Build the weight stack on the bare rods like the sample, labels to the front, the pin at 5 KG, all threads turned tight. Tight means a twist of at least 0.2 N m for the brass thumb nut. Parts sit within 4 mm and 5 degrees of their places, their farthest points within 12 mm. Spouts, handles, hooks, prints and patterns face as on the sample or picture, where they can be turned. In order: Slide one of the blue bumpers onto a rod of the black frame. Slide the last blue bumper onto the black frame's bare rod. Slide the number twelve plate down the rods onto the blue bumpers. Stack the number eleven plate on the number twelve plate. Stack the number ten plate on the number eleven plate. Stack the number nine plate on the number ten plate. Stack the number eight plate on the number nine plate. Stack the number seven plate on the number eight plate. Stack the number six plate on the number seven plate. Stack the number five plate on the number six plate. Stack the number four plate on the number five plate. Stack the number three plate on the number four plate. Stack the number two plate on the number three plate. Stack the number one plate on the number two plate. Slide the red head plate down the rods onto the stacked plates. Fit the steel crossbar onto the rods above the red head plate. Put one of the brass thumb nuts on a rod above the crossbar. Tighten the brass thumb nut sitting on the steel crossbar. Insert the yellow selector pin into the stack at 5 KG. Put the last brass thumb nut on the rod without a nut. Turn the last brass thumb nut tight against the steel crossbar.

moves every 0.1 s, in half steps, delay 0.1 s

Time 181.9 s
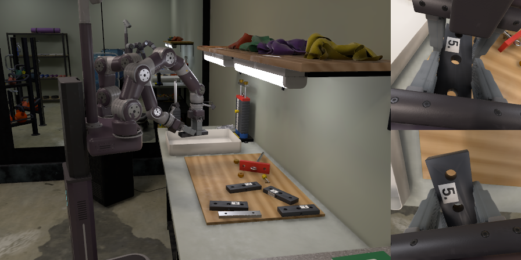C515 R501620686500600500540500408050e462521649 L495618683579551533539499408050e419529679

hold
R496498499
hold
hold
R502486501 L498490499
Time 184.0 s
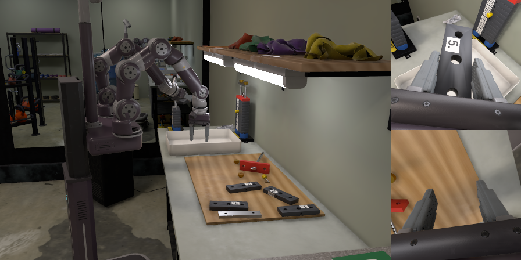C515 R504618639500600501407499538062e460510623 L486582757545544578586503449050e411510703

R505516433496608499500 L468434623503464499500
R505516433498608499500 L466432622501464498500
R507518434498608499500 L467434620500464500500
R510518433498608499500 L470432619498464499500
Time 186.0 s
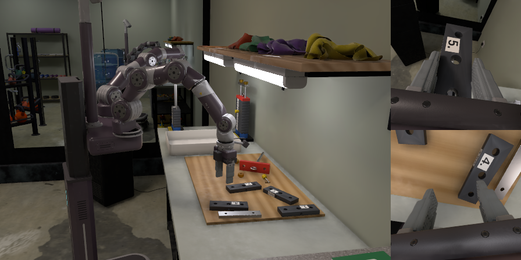C515 R529637565500600500531500405062e483535584 L469551851489551585599500513050e430531749

R523556449498562499500
R512566470498532499500
R505560487499512497500
R501540496
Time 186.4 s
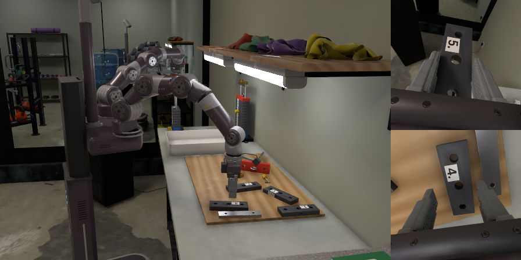C515 R534647556500600500491500400062e487547579 L469551851489551585599500513050e430531749

R497518501
hold
hold
hold
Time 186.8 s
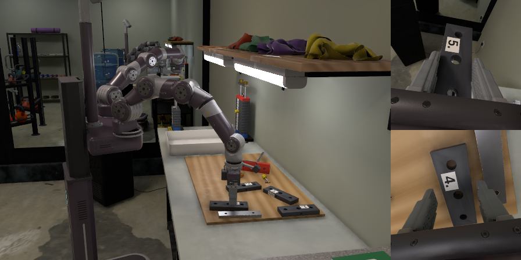C515 R534651556501600500491500400062e488548579 L469551851489551585599500513050e430531749

R499500497
hold
L496492494
hold
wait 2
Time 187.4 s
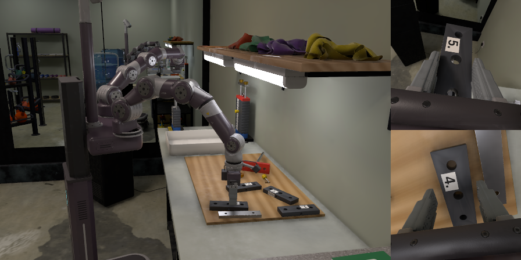C515 R534651556501600500491500400062e488548579 L469551851489551585599500513050e430530749

R501508498500498500500 L498514495e500516500
R501518498499496502500 L497538497
R500524500 L497554497
R501522498 L497548497503502499500
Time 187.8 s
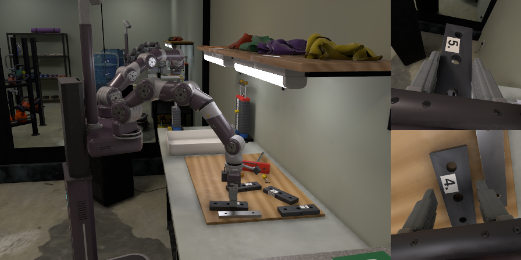C515 R535654556500600499493499400062e488552579 L469558851489551585599500513050e430532749

R499522497 L496548494
R497518497 L494536493
R498510499 L496518494
hold
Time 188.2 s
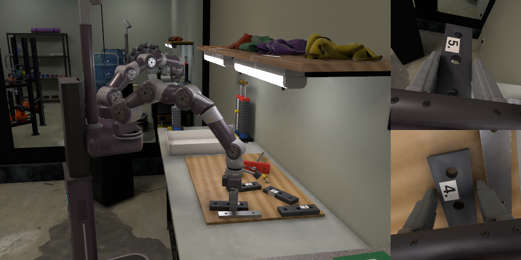C515 R535659556500600499493499400062e489555579 L469568851490551586599500512050e429533749

hold
hold
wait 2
R497498497 L497490497
L496490499
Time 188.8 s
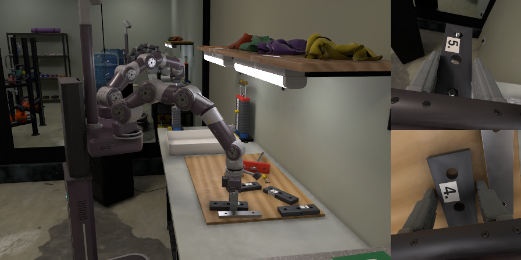C515 R535659556500600499493499400062e489555579 L469569850490551585599500512050e429533749

hold
hold
hold
R497500497500500500460
R497500497500500500460
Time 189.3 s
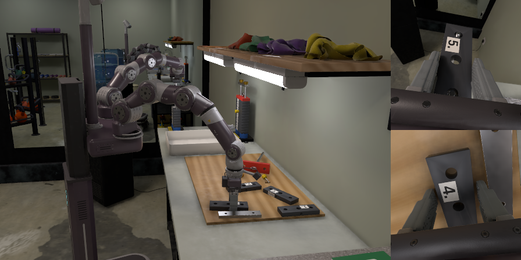C515 R535659556500600499493499400062e489555579 L469568851490551585599500512050e429533749

R498498499500500500460
R498498499500500500490
R498498499501500498490
R498498499501500498490
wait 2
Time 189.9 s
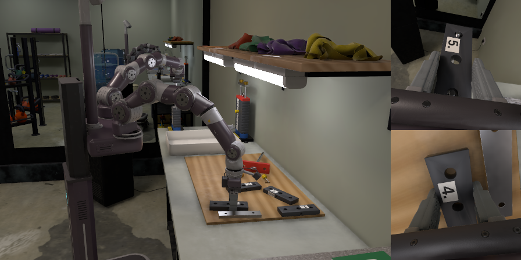C515 R535659556500600499493499400050e489555579 L469568851490551585599500512050e429533749

R498498499500500500500
hold
R496486499
R496464499
R499442497
R499434497
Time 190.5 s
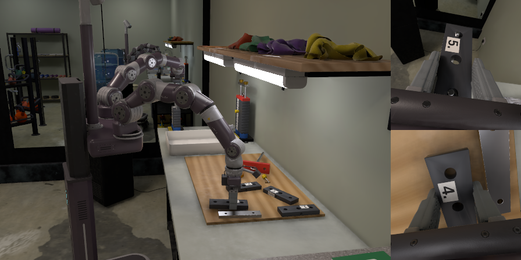C515 R535654556500600499493499400050e488550579 L469568850490551585599500512050e429533749

R498442499
hold
R498486499
hold
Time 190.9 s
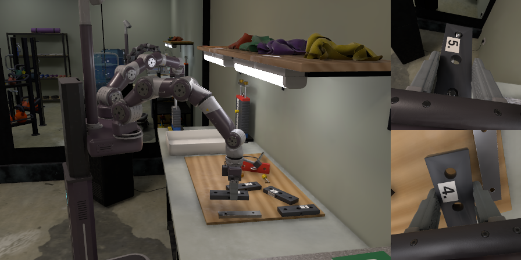C515 R535647556500600499493499400050e487546580 L469568851490551585599500512050e429533749

hold
L494496498
L494500498
L494502498
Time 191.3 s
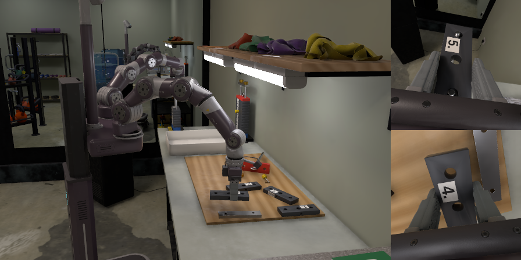C515 R535647556500600499493499400050e487546580 L469569850490551585599500512050e429533749

R496492499501500503500 L494504498
L497502497
L497498497
hold
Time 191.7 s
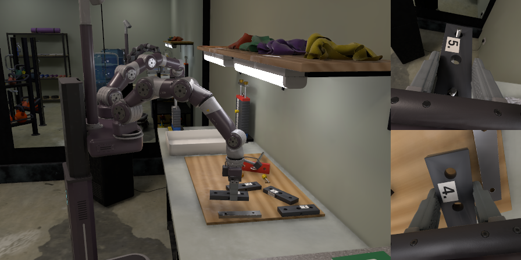C515 R535647555499600500493500400050e487547580 L469571850490551586599500512050e429533749

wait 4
L494494498
hold
hold
hold
L496512499
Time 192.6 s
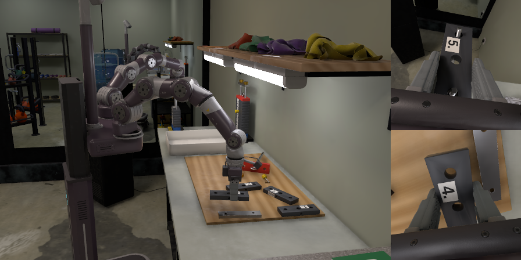C515 R535647555499600500493500400050e487547580 L468571850490551585599500512050e429533749

L496534499
L496562499
R497492501 L499580497
L499598497
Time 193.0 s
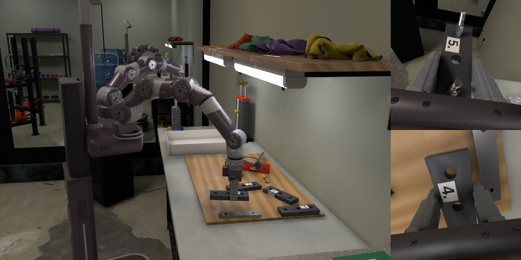C515 R535647555499600500493500400050e487547580 L469584850490551586599500512050e430538750

L499604497502500501500
L499600497
L500588496
L500566496
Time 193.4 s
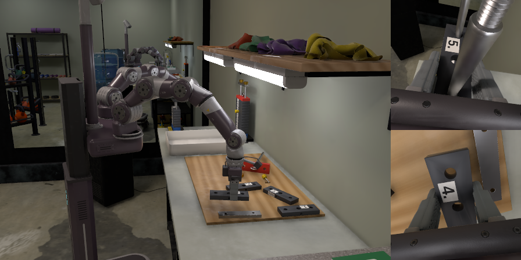C515 R535647556499600500493500400050e487547580 L469606851489550586599500513050e433550753

L500544496
L499526497503502499500
L499520497
L499508497
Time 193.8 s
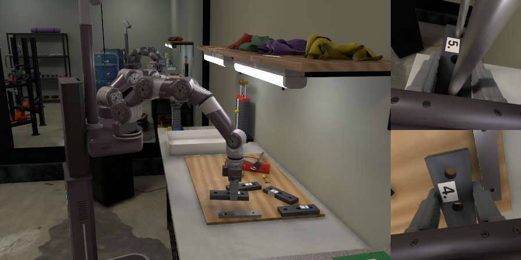C515 R535647556499600500493500400050e487547580 L469615851489550586599500513050e434556754

hold
hold
L496496499502500501500
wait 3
L499496497500500500515
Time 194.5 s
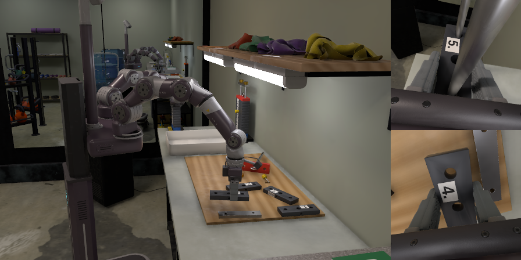C515 R535647555499600500493500400050e487547580 L469615850489549586599500513050e434556753

R497490501 L501498498498502499500
R499492502
R502492507500498500500 L495502496497500501500
R508490523501496498500 L497496480
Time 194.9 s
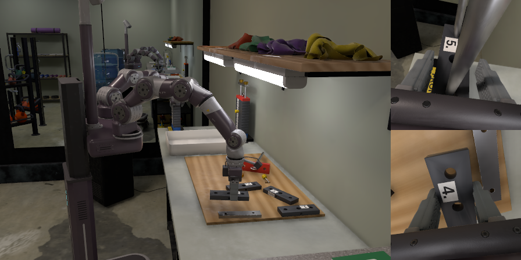C515 R535648555499600500493500400050e487547580 L469614850490550586599500512065e434555753

R518486542500492496500 L501488455
R531484568500486496500 L503480422
R544484595500480494500 L505474396500500500519
R548482612499478491500 L496472380502504501500
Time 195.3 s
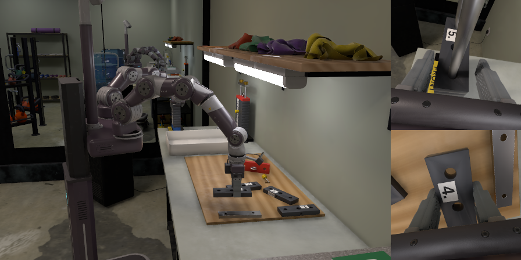C515 R541646567503600500501500400050e489545588 L471611838490550586599500512066e434545744

R546480622499476491500 L486472374501508503500
R540478628502476490500 L478474371503510503500
R532478631504476491500 L476478372503512503500
R525478633502476490500 L480486372505516504500
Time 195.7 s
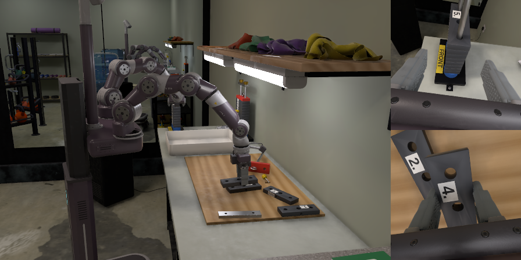C515 R551644593510599501519499402050e492543602 L469606810495548588600501505084e429531727

R520478635502476490500 L487492370507518503500
R511480636504476491500 L496500369509518504500
R504478635506476491500 L505506369510520502500
R496478634505476493500 L515510370511522500500
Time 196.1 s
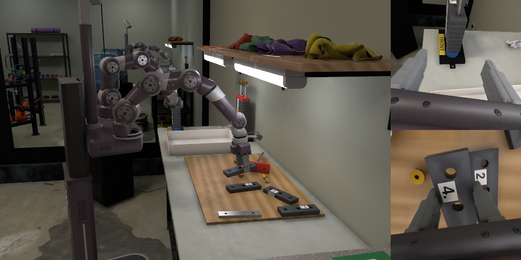C515 R554642621517598506536499407050e491541617 L469605782507542591600504491084e424527712

R489478636503476493500 L524514370512524498500
R481478634504476491500 L533518373512524496500
R475478634506476491500 L541522374512524496500
R467476631507478492500 L549526377513526494500
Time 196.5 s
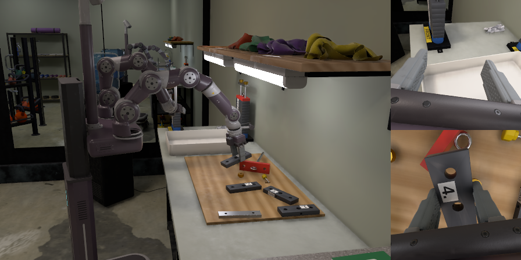C515 R552639650521597512551499414050e487539631 L476608755523533591597503474084e427531698

R462476629507478494500 L553528377513526494500
R452476627507476494500 L557528378511524494500
R446476625507476492500 L559532379509524493500
R439478622507478494500 L560534382510524491500
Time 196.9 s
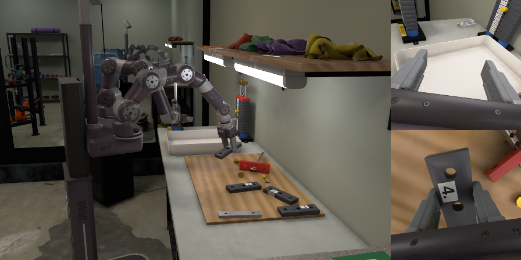C515 R543636678523595520565500424050e480537643 L488614729540524589591503458084e434541684

R434476618507478494500 L560536382508522490500
R430478610507478494500 L559540384507522492500
R433478598506480496500 L560544393507520492500
R447480574505484498500 L564544431505516493500
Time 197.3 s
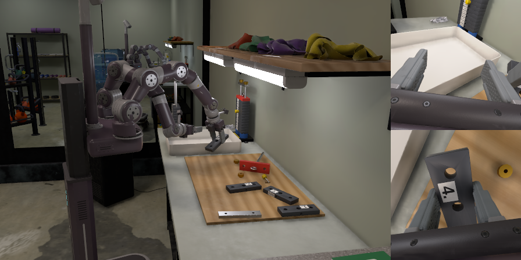C515 R529633702524593528576500435050e472535653 L502622705554515583584501445084e439557670

R463484550505488498500 L568540475501514496500
R481488525 L556530511501510498500
R493490508 L535516527
L515506521
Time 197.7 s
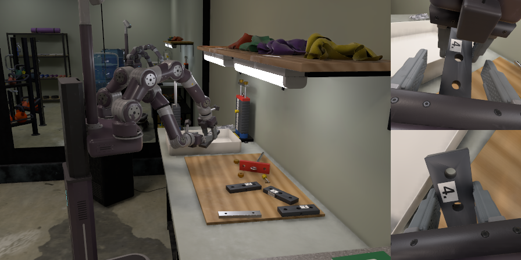C515 R522632711523592532581501441050e470535655 L514629701560512579580500440084e445566671

hold
hold
hold
hold
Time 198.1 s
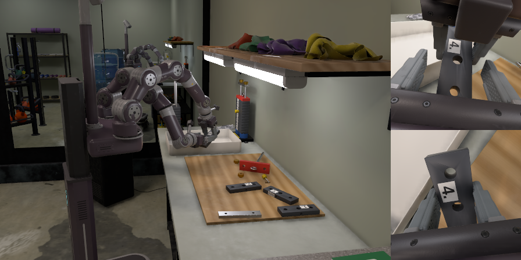C515 R522631711523592532581501441050e470535655 L516630703560512579579500439084e445566672

hold
R497492501 L497500501
L499500502
hold
hold
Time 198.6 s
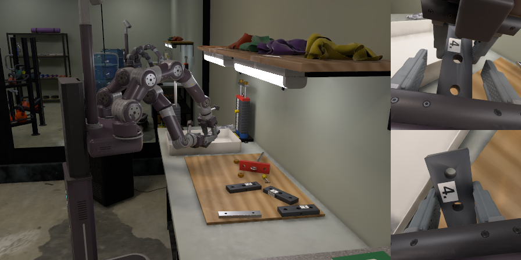C515 R522631711523592532580501441050e470535655 L516630703560512579579500439084e445567672

hold
L505502504500498500482
L510504508500496500460
L508504507500498500460
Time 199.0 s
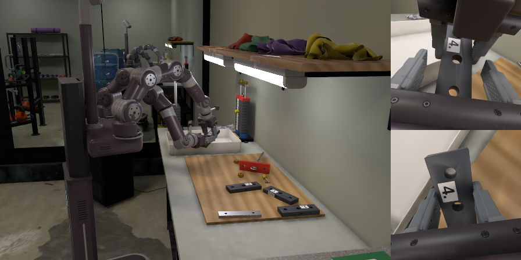C515 R522631711523592532580501441050e470535655 L517631704559512580580500440054e446568673

L501500503500500500460
R496492499498500499500 L497498501500500500490
R494490498 L497498501500500500490
L497498501500500500490
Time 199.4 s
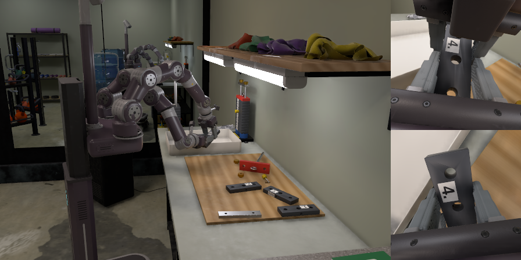C515 R523631711523592533581501441050e470535655 L518631705559512580580500440050e446569673

hold
hold
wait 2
R496496499500500500520
hold
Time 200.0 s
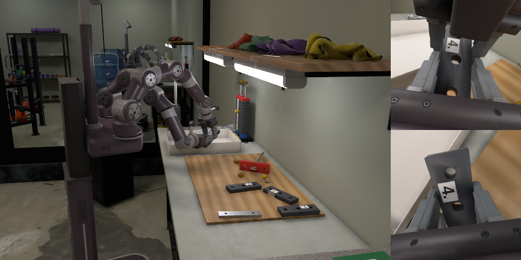C515 R523631712523592533581501441068e470535655 L518632705559513580580500440050e446569673

hold
R495500496498500499500
hold
R496498499
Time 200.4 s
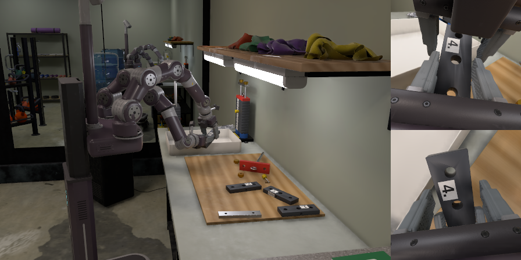C515 R523631711523592532581500441070e470535655 L518632705559513580580500440050e446569673

R496486499 L496492499
R496464499
R506446490498498499500 L487488501503498499500
R526434474493492495500 L475480503501496498500
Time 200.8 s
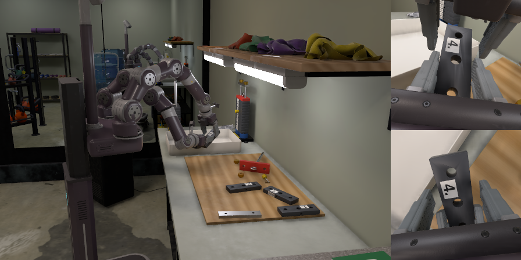C515 R523625710523592532581500441070e468531653 L517632705559513580581500441050e446568673

R551450453487482489500 L466468527499490502500
R577486432483474484500 L458454567499480504500
R590514415478470485500 L452440599498474506500
R591522407474470483500 L448434615497472507500
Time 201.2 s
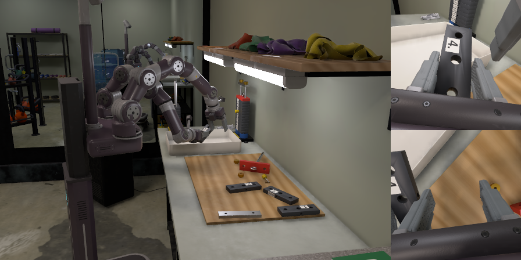C515 R538620697527593525589486457070e474531648 L509624717548518586587502451050e444557679

R584520402474470483500 L443432617495472507500
R577518397475472486500 L440432614493470506500
R573518391475472488500 L440428612493470506500
R571518386472472489500 L443426611493472506500
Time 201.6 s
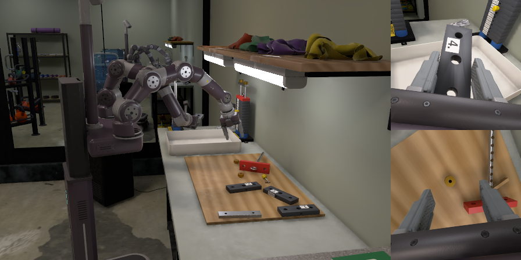C515 R556625676532593515594471480070e483537641 L497611741529527592595505469050e438541692

R567518385471474491500 L446428610491474505500
R562518383473474493500 L446426608491476505500
R554516380472474495500 L449422607490476503500
R550514375471474497500 L452420606490476503500
